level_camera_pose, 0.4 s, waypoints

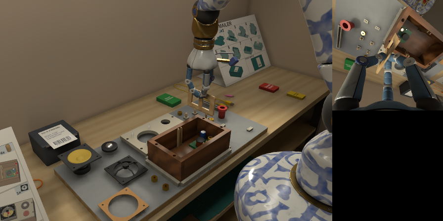R 108 399 822, 0 100 1, -73 0 -69, 3, tips 0 -12 147, 6 5 146, -6 5 146. Base. Camera 584, 0 49 87, 100 0 0
R527600456500600501427500431003t500500500i500500500m500500500 B500500500

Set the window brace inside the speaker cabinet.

R519599431500600500427500431000t500509496i492493495m508494495
